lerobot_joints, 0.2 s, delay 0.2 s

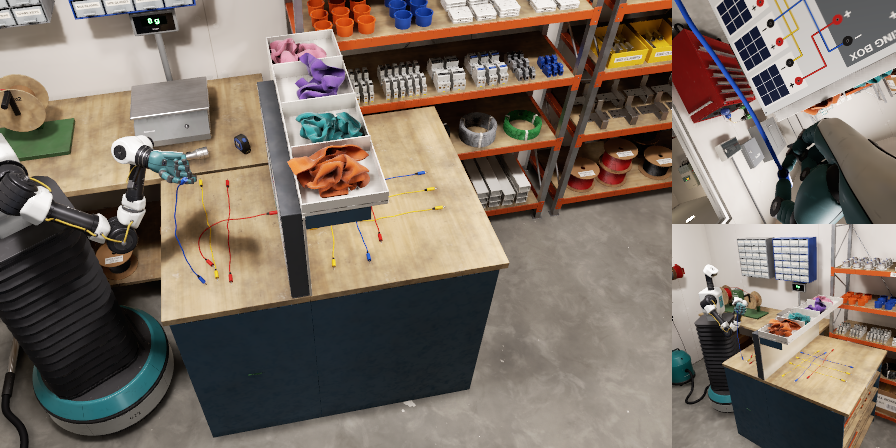R joints 36 16 119 -50 -90 -91, 398 -481 464, -11 -97 21, 89 -19 -42, 2, tips 16 35 106, 18 58 108, 6 45 62, -11 44 55, -22 42 50. Torso joints 408. Base. Camera -52 -1787 1691, 41 54 -73, 78 -62 -3
{"j1.pos": 35.5, "j2.pos": 16.1, "j3.pos": 119.5, "j4.pos": -50.0, "j5.pos": -89.8, "j6.pos": -90.6, "grip.pos": 2, "thumb_x.pos": 16.4, "thumb_y.pos": 34.9, "thumb_z.pos": 105.7, "index_x.pos": 18.3, "index_y.pos": 58.3, "index_z.pos": 108.3, "middle_x.pos": 6.3, "middle_y.pos": 45.1, "middle_z.pos": 61.8, "ring_x.pos": -10.5, "ring_y.pos": 44.0, "ring_z.pos": 54.8, "little_x.pos": -22.0, "little_y.pos": 42.2, "little_z.pos": 50.1, "t1.pos": 407.7, "forward.pos": 0.0, "left.pos": 0.0, "turn_left.pos": 0.0}

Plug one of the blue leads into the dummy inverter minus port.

{"j1.pos": 32.2, "j2.pos": 4.3, "j3.pos": 113.6, "j4.pos": -51.1, "j5.pos": -82.5, "j6.pos": -91.3, "grip.pos": 0, "thumb_x.pos": 17.4, "thumb_y.pos": 44.6, "thumb_z.pos": 100.9, "index_x.pos": 21.5, "index_y.pos": 45.7, "index_z.pos": 99.7, "middle_x.pos": 6.1, "middle_y.pos": 45.0, "middle_z.pos": 62.0, "ring_x.pos": -9.9, "ring_y.pos": 43.5, "ring_z.pos": 55.4, "little_x.pos": -21.3, "little_y.pos": 41.8, "little_z.pos": 50.1, "t1.pos": 407.7, "forward.pos": 0.2, "left.pos": 0.0, "turn_left.pos": 0.0}
